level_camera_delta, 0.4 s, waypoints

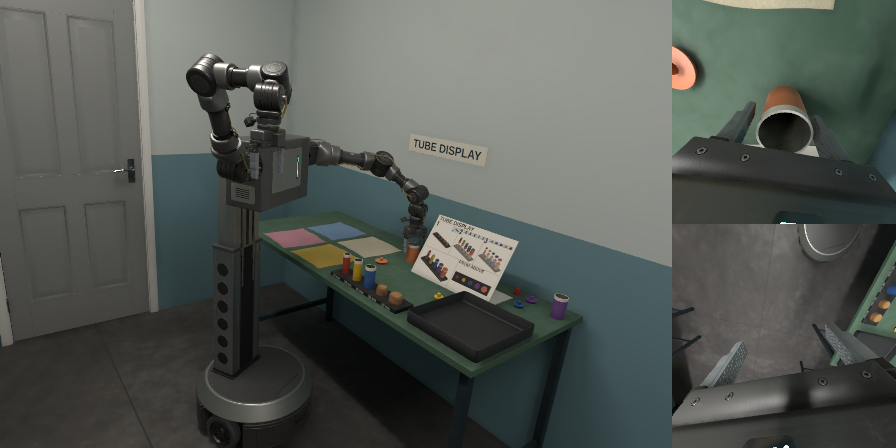R -180 264 1318, 0 100 0, 46 0 89, 110. L 440 775 2163, 0 100 1, 90 0 43, 76. Base. Camera 1636, 2 30 95, 100 -7 0

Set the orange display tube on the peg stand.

L500500500499500500492 B500500500
